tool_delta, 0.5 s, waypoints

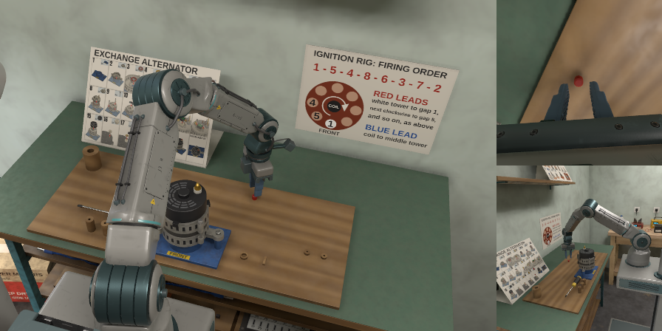R 67 1030 1055, -1 100 0, 34 0 -94, 29. Base. Camera 1087, 3 67 74, 100 -4 0

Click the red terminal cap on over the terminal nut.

R500499530499501500500
